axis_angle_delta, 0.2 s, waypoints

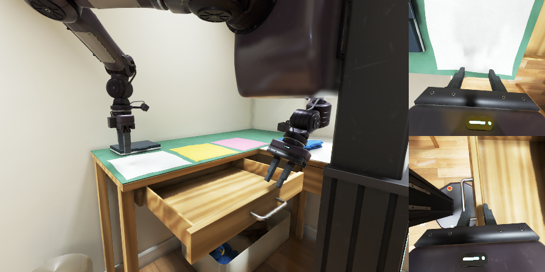R 110 -53 800, 15 50 -85, 99 -2 16, 28. L 520 253 872, 0 0 -100, -100 0 0, 56. Base. Camera -169 450 1031, 76 -63 -17, -64 -77 0

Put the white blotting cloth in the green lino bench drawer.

right position: 4.2 -0.5 0.3; rotation: -0.29 0.96 0.03 1.9
left position: 0.1 0.0 -0.3; rotation: -0.93 -0.33 -0.16 0.1
base: -0.1 0.0 -0.1
